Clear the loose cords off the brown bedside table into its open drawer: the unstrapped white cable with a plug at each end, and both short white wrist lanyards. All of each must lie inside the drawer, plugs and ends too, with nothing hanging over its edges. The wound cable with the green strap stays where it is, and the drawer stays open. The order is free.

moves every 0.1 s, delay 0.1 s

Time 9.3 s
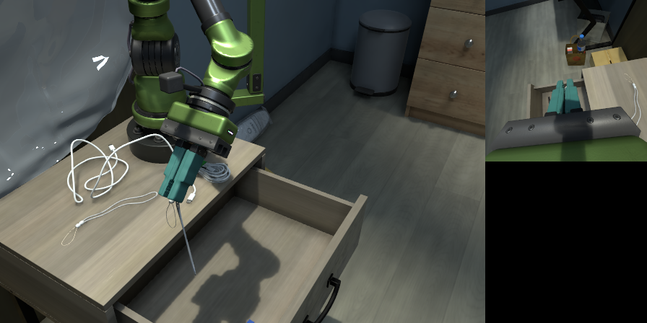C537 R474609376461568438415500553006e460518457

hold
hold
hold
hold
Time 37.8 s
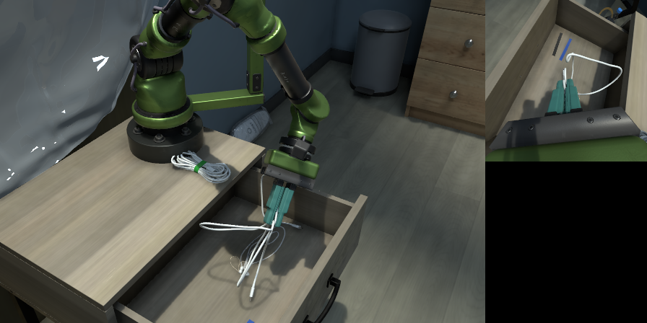C537 R512655404468574441407464506006e490547420

R488524477
R488524477
R488525477
R488525477
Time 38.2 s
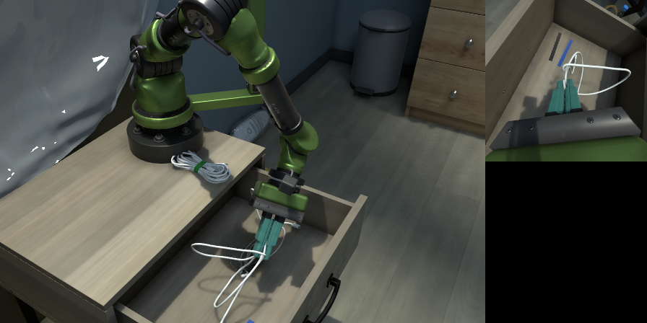C537 R506666394468574441407464506006e490554414

R488524478e495519485
R490521480e494518486
R491518483500500500540
R494513488500500500540
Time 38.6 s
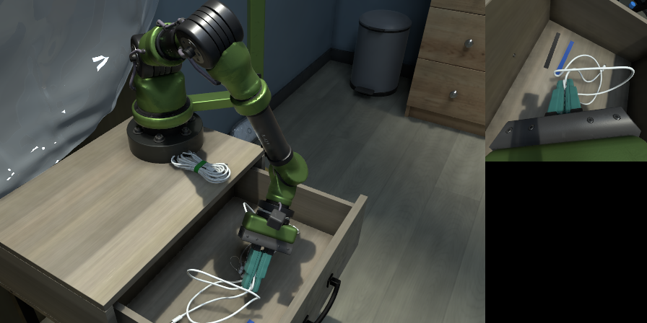C537 R502675385468575442407464506006e488562408

R496508492500500500540
R498503496500500500540
R499501499500500500526
hold
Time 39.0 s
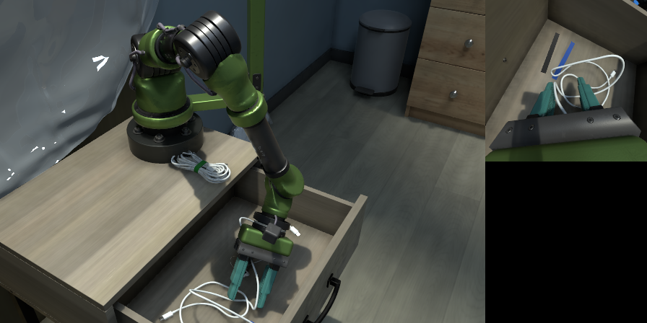C537 R500677383468575442407464506046e487564407

hold
hold
hold
hold
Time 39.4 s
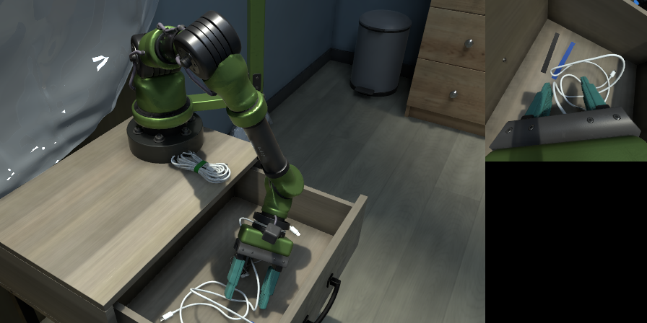C537 R500677383468575442407464506056e487564407

R501494502
R503488505
R505479509500500500503
R507470511500500500506
